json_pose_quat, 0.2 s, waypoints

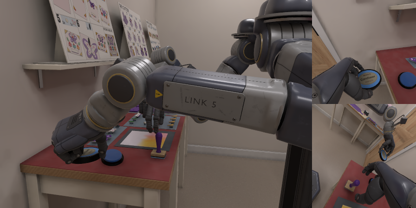R 381 92 927, 0 1 -100, 10 100 0, 66, tips 15 7 124, 23 88 125, 6 88 125, -10 40 66, -22 39 60. L 495 347 933, 12 -49 -86, -97 -22 -1, 41, tips 14 -8 124, 14 -83 125, 6 -45 62, -10 -43 56, -22 -41 51. Base. Camera 255 761 1144, 19 -96 -22, -98 -20 1
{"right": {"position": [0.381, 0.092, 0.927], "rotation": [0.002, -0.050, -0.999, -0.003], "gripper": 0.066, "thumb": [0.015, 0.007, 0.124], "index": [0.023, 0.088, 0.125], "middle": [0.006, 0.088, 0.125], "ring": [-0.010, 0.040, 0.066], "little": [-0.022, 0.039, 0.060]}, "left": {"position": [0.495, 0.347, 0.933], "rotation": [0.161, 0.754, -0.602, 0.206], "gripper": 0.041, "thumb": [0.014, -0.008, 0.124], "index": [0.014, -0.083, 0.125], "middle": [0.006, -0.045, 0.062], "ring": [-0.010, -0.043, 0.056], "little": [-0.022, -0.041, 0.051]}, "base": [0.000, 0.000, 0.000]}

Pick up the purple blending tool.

{"right": {"position": [0.375, 0.095, 0.927], "rotation": [-0.004, -0.032, -0.999, -0.001], "thumb": [0.015, 0.006, 0.124], "ring": [-0.010, 0.041, 0.067]}, "left": {"position": [0.495, 0.346, 0.933], "rotation": [0.161, 0.755, -0.602, 0.206], "gripper": 0.026, "thumb": [0.017, -0.041, 0.119], "index": [0.018, -0.051, 0.118], "middle": [0.006, -0.044, 0.063], "little": [-0.021, -0.041, 0.051]}}
